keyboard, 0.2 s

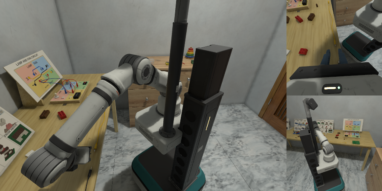R -229 465 374, 0 67 74, 100 -1 1, 26. Base. Camera 567, 0 51 86, 100 0 0

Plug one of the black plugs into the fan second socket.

> d12 f21 s23 i1 q2
